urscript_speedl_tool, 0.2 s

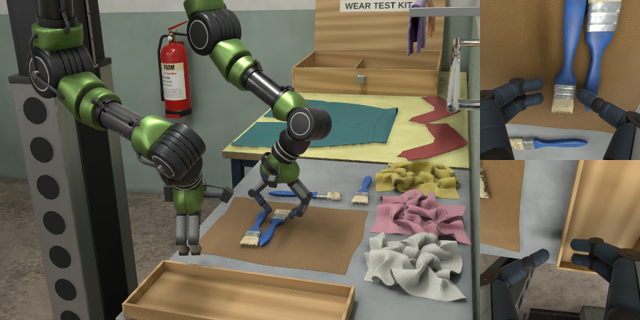R -117 543 1024, 0 100 0, -6 0 -100, 28, tips 0 -23 129, 12 22 131, -12 22 131. L 67 585 1243, 1 100 0, -94 0 35, 44, tips 0 31 129, 12 -29 130, -12 -30 131. Base. Camera 1405, -2 34 94, 100 5 0

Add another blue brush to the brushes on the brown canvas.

speedl(in_tool([0.000, 0.000, 0.000, 0.00, 0.00, 0.00]), a=5) # right
rq_move(198) # right
set_thumb([0.000, 0.000, 0.000]) # right
set_index([0.000, 0.000, 0.000]) # right
set_middle([0.000, 0.000, 0.000]) # right
speedl(in_tool([-0.069, -0.011, -0.065, 0.05, 0.00, 0.27]), a=5) # left
rq_move(166) # left
set_thumb([0.000, 0.000, 0.000]) # left
set_index([0.000, 0.000, 0.000]) # left
set_middle([0.000, 0.000, 0.000]) # left
set_base([0.000, 0.000, 0.00])
